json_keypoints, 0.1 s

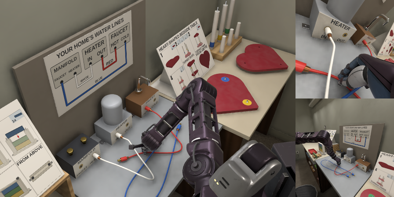R 178 -553 16, 6 -1 -100, -8 -100 0, 0, tips 12 32 106, 19 42 105, 6 44 106, -8 35 48, -18 34 43. Base. Camera 300 303 1056, -12 -75 -65, -99 15 0
{"arm": {"points": [171.4, -551.9, 135.6, 179.2, -542.6, 15.8, 177.6, -562.5, 15.9], "thumb": [12.3, 32.1, 105.6], "index": [19.4, 41.7, 105.3], "middle": [5.6, 44.3, 106.1], "ring": [-8.3, 34.6, 48.4], "little": [-18.1, 34.4, 43.2]}, "base": [0.0, 0.0, 0.000]}

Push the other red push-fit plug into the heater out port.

{"arm": {"points": [149.0, -577.5, 139.1, 157.4, -568.5, 19.3, 154.5, -588.3, 19.3], "thumb": [13.9, 48.8, 99.7], "index": [17.6, 34.7, 102.4], "middle": [5.0, 37.0, 102.3], "ring": [-8.3, 34.9, 48.1], "little": [-17.8, 34.6, 42.9]}, "base": [0.1, 0.0, 0.000]}
